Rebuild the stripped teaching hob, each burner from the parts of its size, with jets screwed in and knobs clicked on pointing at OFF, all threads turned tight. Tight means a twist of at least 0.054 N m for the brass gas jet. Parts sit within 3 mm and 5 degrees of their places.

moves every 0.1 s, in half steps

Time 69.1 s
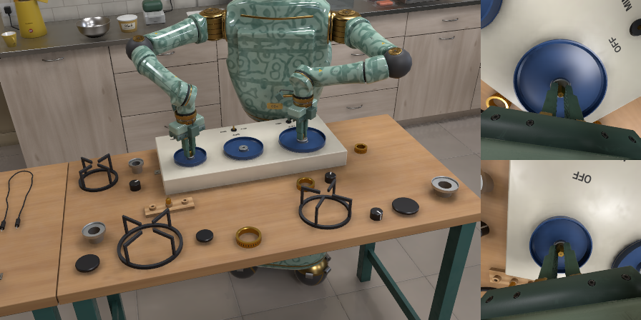C532 R449719607500600501580500560013e409646664 L546720630500600500571500571013e615648618

R502498498500542500500 L504500498498542500500
L504500498500512500500
L504500496500502500500
hold
hold
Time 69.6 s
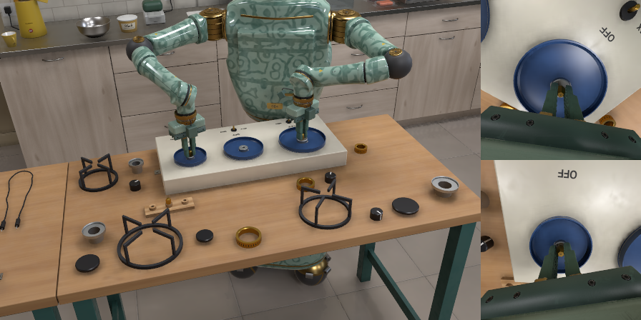C532 R449719607500600501586499551013e409647664 L546720630500600500578500563013e616649618

R502498498498544500500 L504500498500546500500
R502498498498590502500 L504500498498592500500
R502498498498610502500 L504500498498612500500
R502498498498610502500 L502500496500606500500
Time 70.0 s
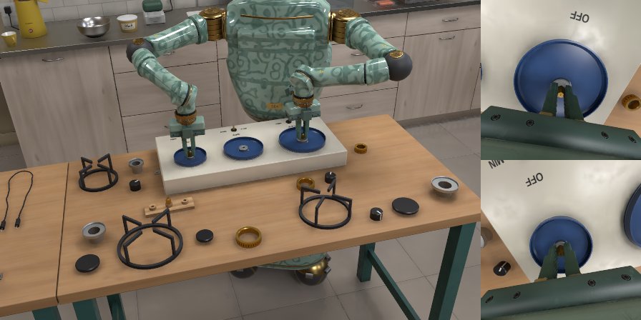C532 R450719607500600501600500500013e409649664 L546720630500600500599500514013e616651618

R502498498498608500500 L502500496500564500500e504516504
R502498498498602500500 L502500496498524500500
R502498498500564502500
hold
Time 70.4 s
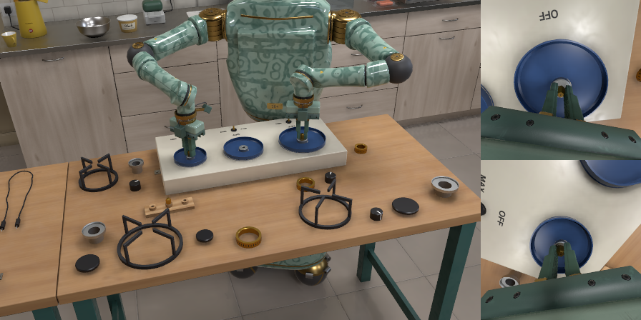C532 R450719607500600501578500437013e409653665 L546720630500600500599500485013e617653619

hold
hold
L502500496498522500500
L502500496498546500500
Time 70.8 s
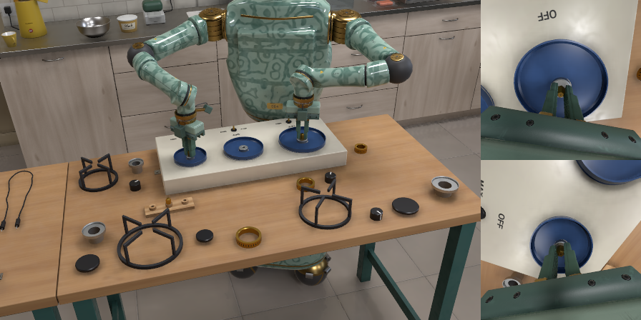C532 R450719607500600501577500436013e409653665 L546720630500600500598500479013e617654619

L502500496498554500500
L500500496498554500500
L500500496498554500500
L500500496498554502500
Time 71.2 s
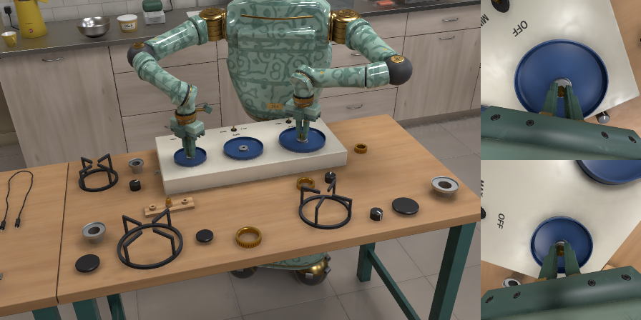C532 R450719607500600501577500436013e409653665 L546720630500600500582500443013e617655619

L500500496498554502500
L500500496498552500500
L500500498500540500500
L500500498500526500500
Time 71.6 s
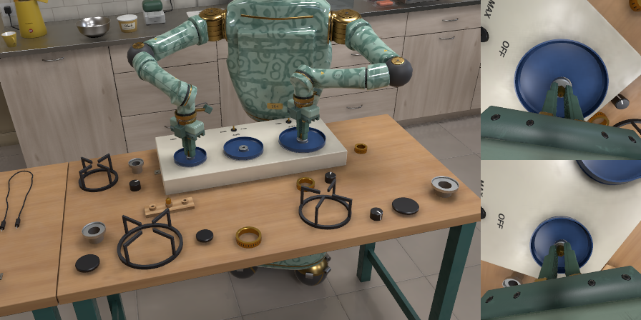C532 R450719607500600501577500436013e409653665 L546720630500600500557500418013e617657619

L500500498498520500500
R500500500500500500500 L500500500500496500500
hold
hold
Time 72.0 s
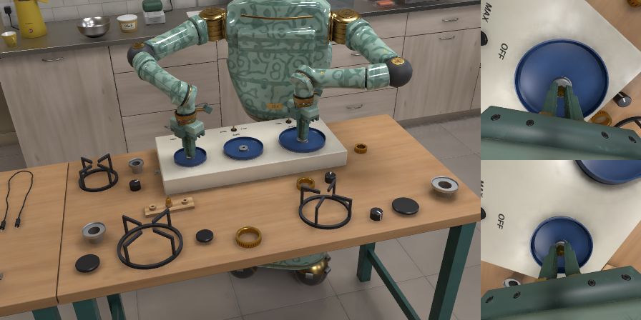C532 R450719607500600501576500435013e409653665 L546720630500600500556500417013e617657619

hold
hold
R500500500500522500500
R500500500500544500500
R500500500500552502500
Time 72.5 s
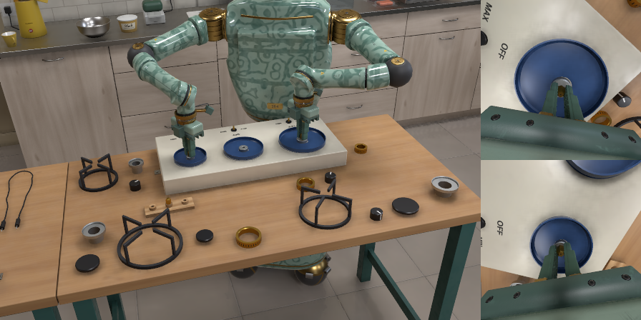C532 R450719607500600501565500424013e409654665 L546720630500600500556500417013e617657619

R500500500500554502500
R500500500500554500500
R500500500500552502500
R500500500500552502500
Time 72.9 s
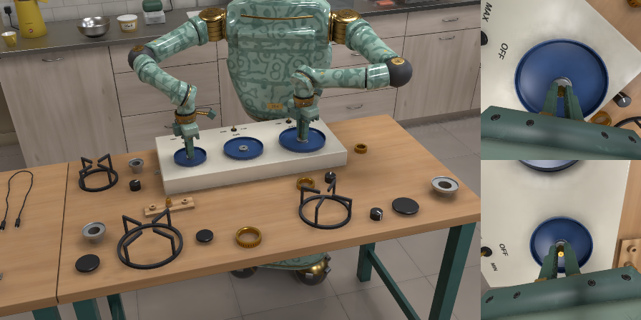C532 R450719607500600501531501405013e409656666 L546720630500600500556500417013e617657619

R500500500500552502500
R500500500500538500500
R500500500500526500500
R500500500500520502500
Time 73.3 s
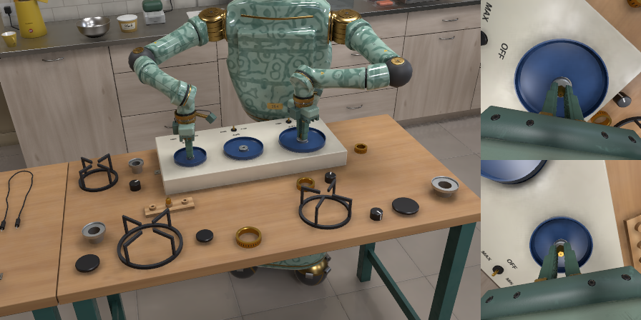C532 R450719607501600500503500400013e409658666 L546720630500600500556500417013e617657619

R500500500500494500500
hold
hold
hold
hold
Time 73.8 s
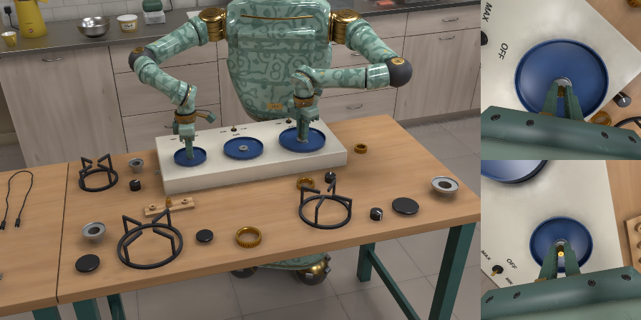C532 R450719607500600500505500400013e409657666 L546720630500600500556500417013e617657619

R500500500500498500511 L500500500500500500511
hold
hold
hold
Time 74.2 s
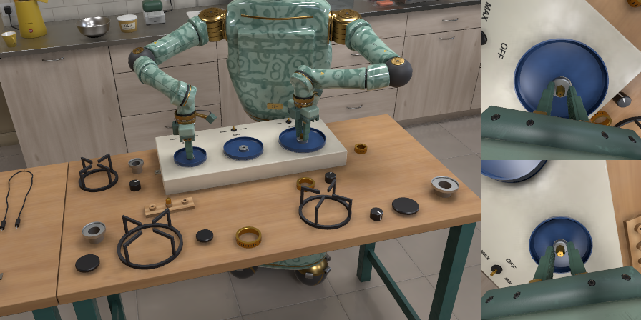C532 R449719607500600500506500400024e409657666 L546720630500600500556500417024e617657619

R500486502 L500486502
R500464502 L500464502
R488454503500490500500 L515454492500490500500
R466458506500476500500 L541458475500476500500
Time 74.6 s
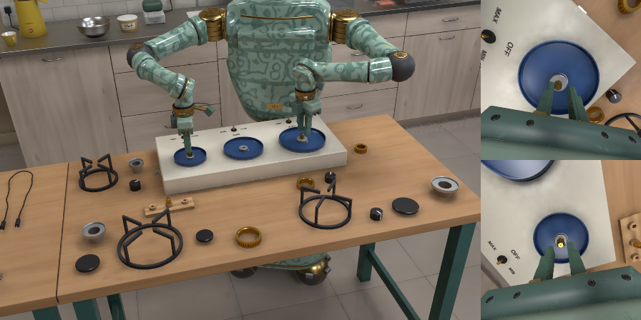C532 R448712607500600500512500401024e408654667 L548713628500600500560500420024e618652619

R447470508500468500500 L564470463500468500500
R438480507500464500500 L572482458500466500500
R434490507500464500540 L574490457500464500540
R430494508500464500540 L575494455500464500540
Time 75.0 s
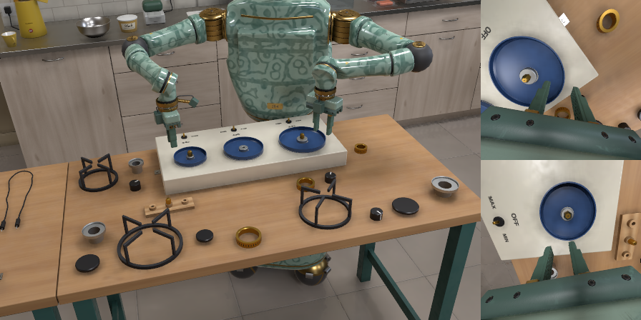C532 R434709609501600500537500407045e403650673 L564709619500600500579501439054e634648627

R433496510500464500539 L577496455500464498540
R435498509500464500500 L575498455500466498532
R433502510500464500500 L575500455500464500500
R432506508500466502500 L574500457500464500500
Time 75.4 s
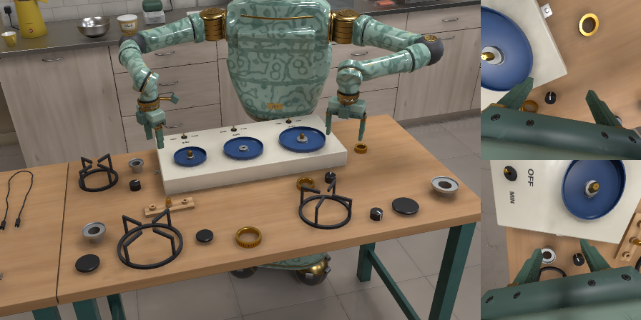C532 R419709611501600500560500420068e399648679 L580709609499600501593501462096e645646637

R434512507500464502500 L575500455500464498500
R436518507500464500500 L577500455500466498500
R443530509500464500500 L575498455498466498500
R451542508500464500500 L575498455498464500500
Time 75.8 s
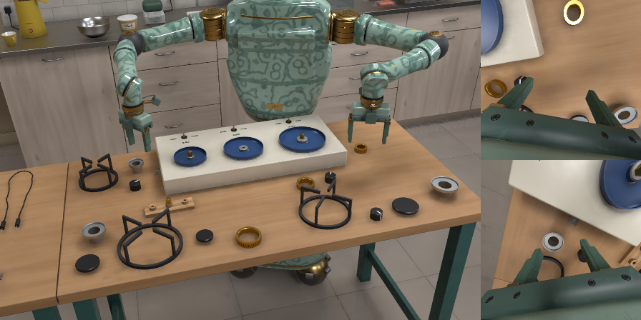C532 R406714612500600501580500440068e398648683 L597709599500600500599500488096e652646644

R462548506498466500500 L575500455500464500500
R478550502498470500500 L573500455500466500500
R488540501500476500500 L575498455500466498500
R496518500 L573498455498466498500
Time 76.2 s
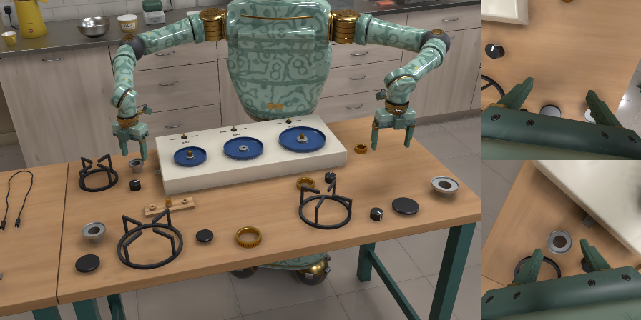C532 R402724613500600501590500457068e398651683 L613709590500600501599500514096e654646648

L575500455498464498500
L575500455500464500500
L573500455500464500500
L573504455498466498500e493494489
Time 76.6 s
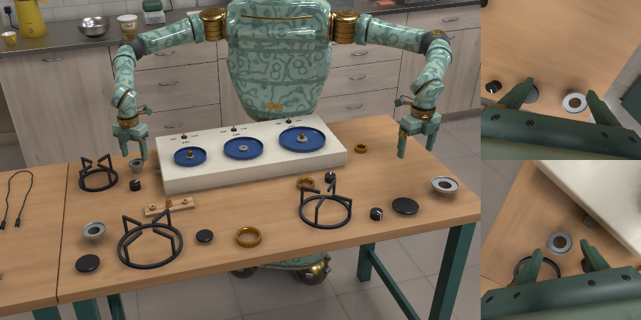C532 R402724613500600500590500457068e398651683 L629709580499600501592500540096e654646648

L573510455498466498500
L571516456498466500500
L568528458500464500500
L560544463500464498500
